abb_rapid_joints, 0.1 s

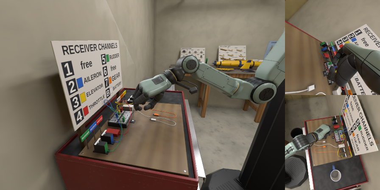R joints 20 17 100 13 -60 -40, 717 -189 76, 35 -30 -88, 93 24 29, 3, tips 22 40 129, 24 73 131, 8 52 90, -13 48 80. Torso joints 769. Camera 888 269 345, -33 -86 -38, -93 37 -2
MoveAbsJ [20.5,16.5,100.0,13.3,-60.1,-39.7], vmax, fine, tool0;
g_MoveTo 3.5;
Set_thumb [22.2,40.0,128.8];
Set_index [24.0,72.7,130.8];
Set_middle [8.1,52.4,89.7];
Set_ring [-13.4,48.4,79.6];
Set_torso [769.0];

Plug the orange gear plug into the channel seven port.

MoveAbsJ [20.0,15.7,102.4,6.8,-63.9,-20.5], vmax, fine, tool0;
g_MoveTo 3.9;
Set_thumb [22.2,40.1,128.8];
Set_index [23.9,72.3,130.8];
Set_middle [8.1,52.5,89.9];
Set_ring [-13.4,48.5,79.0];
